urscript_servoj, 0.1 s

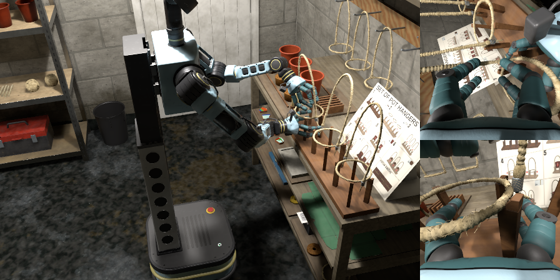R joints 41 15 -88 69 -52 -60 -145, 610 -36 832, 99 7 -8, 6 -99 -15, 94, tips 19 -55 132, 19 56 131, -19 55 131, -19 -55 131. L joints 33 8 -32 87 49 -60 -23, 586 -50 944, 43 -71 -56, -35 44 -82, 31, tips 19 24 131, 19 -24 131, -19 -24 131, -19 24 132. Torso joints 712. Base. Camera -63 -1539 1931, 11 80 -59, 98 -18 -7
servoj([0.7206, 0.2676, -1.5430, 1.2116, -0.9127, -1.0544, -2.5313]) # right
rq_move(41) # right
set_thumb([0.019, -0.055, 0.132]) # right
set_index([0.019, 0.056, 0.131]) # right
set_middle([-0.019, 0.055, 0.131]) # right
set_ring([-0.019, -0.055, 0.131]) # right
servoj([0.5789, 0.1407, -0.5628, 1.5202, 0.8483, -1.0489, -0.4003]) # left
rq_move(184) # left
set_thumb([0.019, 0.024, 0.131]) # left
set_index([0.019, -0.024, 0.131]) # left
set_middle([-0.019, -0.024, 0.131]) # left
set_ring([-0.019, 0.024, 0.132]) # left
set_torso([0.712])
set_base([0.000, 0.000, 0.0000])

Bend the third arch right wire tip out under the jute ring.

servoj([0.7223, 0.2641, -1.5478, 1.2042, -0.9044, -1.0541, -2.5606]) # right
rq_move(40) # right
set_thumb([0.019, -0.054, 0.132]) # right
servoj([0.5552, 0.1220, -0.5016, 1.5074, 0.9144, -1.0630, -0.3187]) # left
set_ring([-0.019, 0.024, 0.131]) # left
set_base([0.000, 0.000, 0.0001])
